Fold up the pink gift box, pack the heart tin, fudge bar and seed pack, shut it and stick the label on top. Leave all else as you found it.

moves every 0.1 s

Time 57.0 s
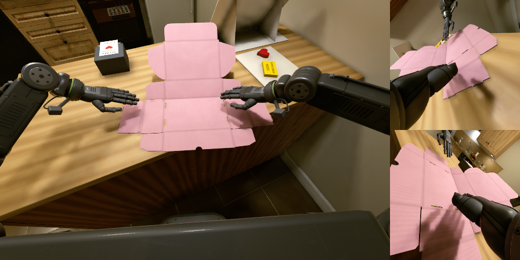C555 R544607338492599506419490557038t544574562i522621581m503628586r485621583l468604571e622559273 L432607336510599503406510467038t544426563i523379581m504371586r485377581l467396571e386581260 E496554

E499418
E500438
hold
hold
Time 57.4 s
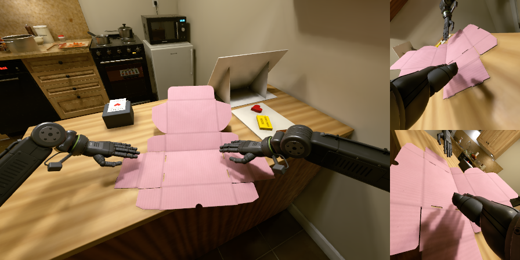C540 R544612335492599506418490557038t544574563i522621581m503628586r485621583l468604571e622565270 L432612333510599503406510467038t545426563i523379581m504371586r485377581l467396571e386587256 E496540

Li500499499
Rt500500499
hold
hold
R495505481502495502500 L486506515502499494500e501497505
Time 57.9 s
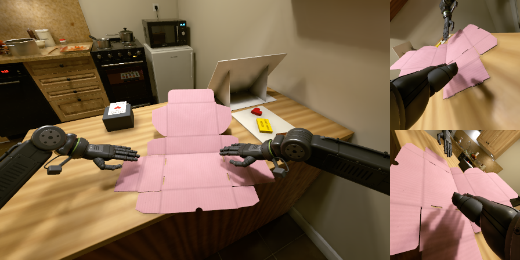C540 R543613334492599506418490557038t544574562i522621581m503628586r485621583l468604571e622565270 L432613333510599503406511467039t545426563i523378580m504371586r485377581l467396571e386587256 E496539

R489511462503490505500 L474512531504497489500i500501501e503494513
R485516448503486506500 L475517547505496486500e511495526
R486517449503486506500 L486518555506496487500i500501501e523501539
R490519464502490505500 L496520560506496488500
